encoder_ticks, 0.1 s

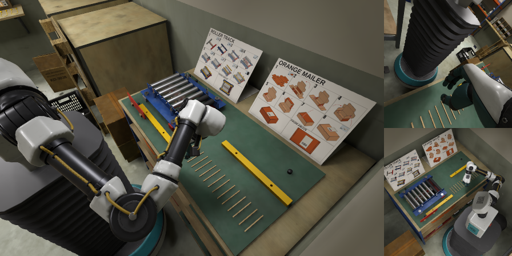R joints 9 66 113 108 -104 -84, 322 -357 142, 0 0 -100, -42 91 0, 18, tips 15 31 124, 24 63 125, 6 64 126, -10 40 66, -21 39 60. Torso joints 332. Base. Camera 53 -714 757, 47 50 -73, 68 -73 -6
2146,2794,3331,3274,867,1096,18,15,31,124,24,63,125,6,64,126,-10,40,66,-21,39,60,332,0,0,2048

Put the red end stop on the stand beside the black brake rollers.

2147,2794,3332,3273,866,1097,18,15,31,124,24,63,125,6,64,126,-10,40,66,-21,39,60,332,0,1,2051
